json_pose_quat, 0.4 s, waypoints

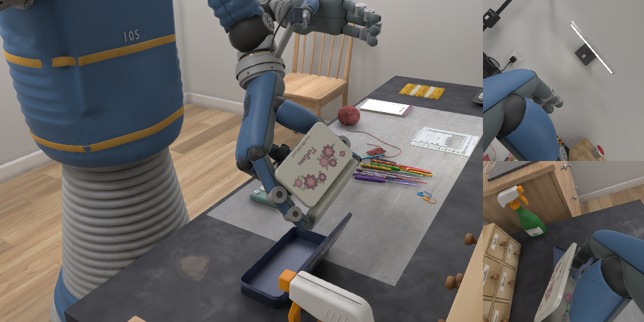R 802 -208 146, 74 18 -64, -17 -88 -44, 84, tips 25 -1 198, 27 147 201, 11 72 101, -19 69 90. L 604 245 330, 56 -82 -13, -83 -56 -4, 154, tips 26 17 196, 37 -167 199, 7 -168 200, -22 -169 194. Camera 1083 -830 524, -53 73 -44, 82 57 -2
{"right": {"position": [0.802, -0.208, 0.146], "rotation": [0.176, -0.891, 0.169, -0.384], "gripper": 0.084, "thumb": [0.025, -0.001, 0.198], "index": [0.027, 0.147, 0.201], "middle": [0.011, 0.072, 0.101], "ring": [-0.019, 0.069, 0.090]}, "left": {"position": [0.604, 0.245, 0.330], "rotation": [0.295, 0.660, -0.363, 0.588], "gripper": 0.154, "thumb": [0.026, 0.017, 0.196], "index": [0.037, -0.167, 0.199], "middle": [0.007, -0.168, 0.200], "ring": [-0.022, -0.169, 0.194]}}

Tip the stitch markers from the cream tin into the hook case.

{"right": {"position": [0.794, -0.258, 0.119], "rotation": [0.192, -0.834, 0.289, -0.429], "gripper": 0.068, "thumb": [0.027, 0.013, 0.200], "index": [0.028, 0.134, 0.201]}, "left": {"position": [0.605, 0.245, 0.330]}}
